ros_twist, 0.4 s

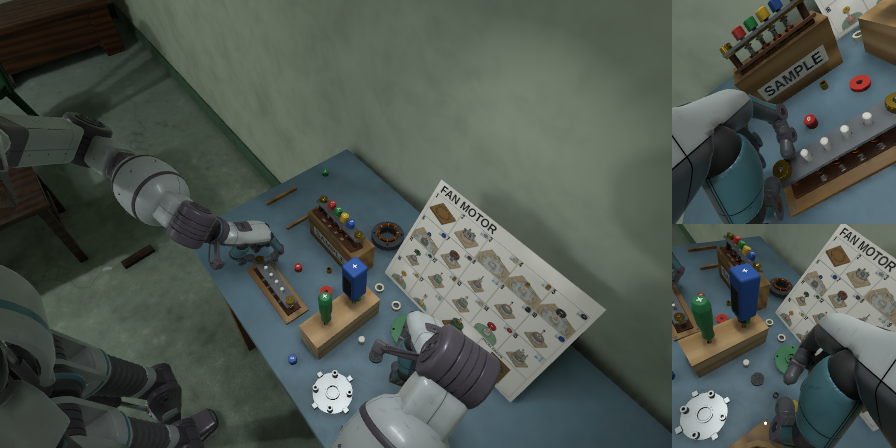R 534 -360 200, -30 7 -95, 77 61 -20, 8, tips 24 38 133, 26 78 136, 9 54 92. L 447 92 49, 1 1 -100, -100 -6 -1, 3, tips 10 -41 133, 40 -72 135, 9 -56 87. Base. Camera 286 -554 999, 32 53 -79, 84 -55 -2

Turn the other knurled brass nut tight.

right_twist: {linear: {x: 0.000, y: 0.000, z: 0.000}, angular: {x: 0.00, y: 0.00, z: 0.00}}
right_gripper: {position: 0.008}
right_thumb: {thumb_x: 0.000, thumb_y: 0.000, thumb_z: 0.000}
right_index: {index_x: 0.000, index_y: 0.000, index_z: 0.000}
right_middle: {middle_x: 0.000, middle_y: 0.000, middle_z: 0.000}
left_twist: {linear: {x: 0.000, y: 0.000, z: 0.000}, angular: {x: 0.00, y: 0.00, z: 0.00}}
left_gripper: {position: 0.011}
left_thumb: {thumb_x: 0.041, thumb_y: 0.009, thumb_z: -0.002}
left_index: {index_x: -0.034, index_y: -0.013, index_z: 0.000}
left_middle: {middle_x: 0.000, middle_y: 0.000, middle_z: 0.000}
cmd_vel: {linear: {x: 0.000, y: 0.000}, angular: {z: 0.000}}
